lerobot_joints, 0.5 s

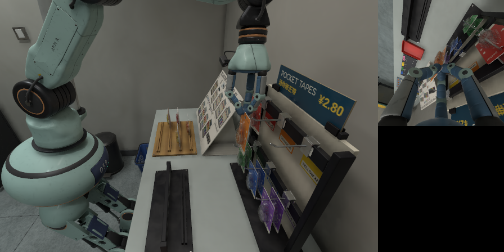R joints 11 29 66 -12 78 -7, 556 -163 323, -4 -22 -98, 100 -4 -4, 0, tips 0 -8 147, 6 4 146, -5 4 146. Torso joints 287. Base. Camera 400 -563 530, 3 85 -53, 100 -5 -2
{"j1.pos": 11.1, "j2.pos": 29.3, "j3.pos": 65.6, "j4.pos": -11.7, "j5.pos": 78.3, "j6.pos": -6.7, "grip.pos": 0, "thumb_x.pos": 0.0, "thumb_y.pos": -7.9, "thumb_z.pos": 146.5, "index_x.pos": 6.0, "index_y.pos": 4.2, "index_z.pos": 146.0, "middle_x.pos": -4.9, "middle_y.pos": 4.2, "middle_z.pos": 146.3, "t1.pos": 286.9, "forward.pos": 0.0, "left.pos": 0.0, "turn_left.pos": 0.0}

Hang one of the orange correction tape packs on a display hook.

{"j1.pos": 10.6, "j2.pos": 33.8, "j3.pos": 59.1, "j4.pos": -11.4, "j5.pos": 80.0, "j6.pos": -6.3, "grip.pos": 6, "thumb_x.pos": 0.0, "thumb_y.pos": 8.5, "thumb_z.pos": 137.1, "index_x.pos": -11.1, "index_y.pos": -6.4, "index_z.pos": 133.1, "middle_x.pos": 13.9, "middle_y.pos": -7.7, "middle_z.pos": 132.5, "t1.pos": 286.9, "forward.pos": -0.1, "left.pos": -0.2, "turn_left.pos": 0.0}
